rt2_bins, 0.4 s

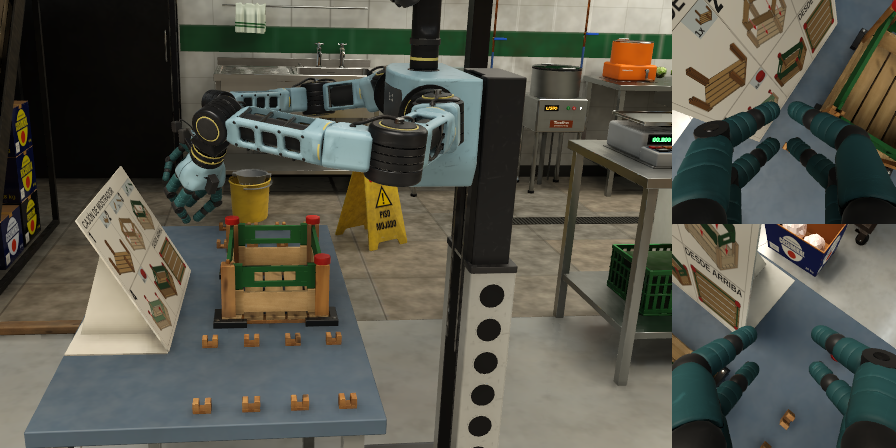R 602 -211 203, 44 36 -82, 62 -78 -1, 45, tips 19 -30 131, 19 31 131, -19 31 131, -19 -32 132. L 539 249 268, 29 -47 -83, -85 -52 0, 6, tips 19 11 131, 19 -11 131, -19 -11 131, -19 11 131. Base. Camera 415 1590 665, -11 -95 -30, -99 10 2

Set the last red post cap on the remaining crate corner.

0 162 95 77 132 124 90 153 128 128 128 128 128 128 128 128 128 128 128 128 128 128 128 128 128 128 242 128 128 128 128 128 128 128 128 128 128 128 128 128 128 128
